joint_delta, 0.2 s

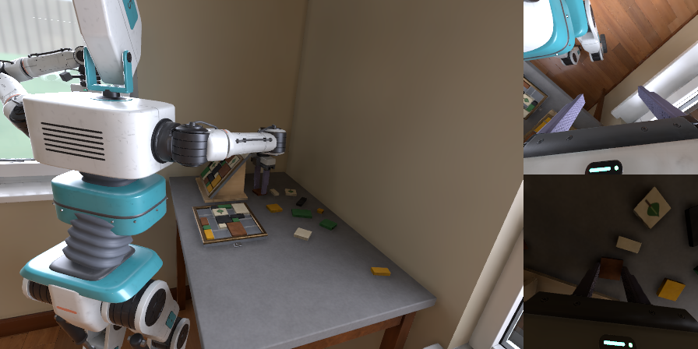R joints 85 35 -95 56 -89 81 63, 598 -317 22, 0 0 -100, -67 -74 0, 51. L joints 126 64 -85 133 128 -105 75, 260 239 272, 0 0 -100, 0 100 0, 128. Torso joints 345. Base. Camera -594 -563 548, 92 19 -35, 23 -97 9

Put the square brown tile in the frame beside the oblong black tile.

R517517503526502517513490 B500500500
